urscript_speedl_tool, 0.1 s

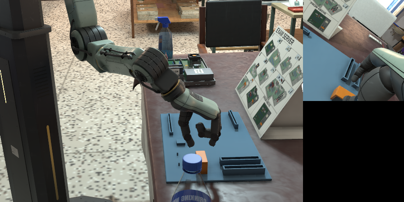R 124 538 962, 4 100 1, 100 -4 -2, 22, tips 20 28 148, 20 85 150, 8 53 89, -13 48 80. Base. Camera 1398, -1 40 92, 100 2 0

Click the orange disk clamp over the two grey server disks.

speedl(in_tool([-0.027, 0.003, 0.041, 0.00, 0.00, 0.00]), a=5)
rq_move(206)
set_thumb([0.000, 0.000, 0.000])
set_index([0.000, 0.000, 0.000])
set_middle([0.000, 0.000, 0.000])
set_ring([0.000, 0.000, 0.000])
set_base([0.000, 0.000, 0.00])
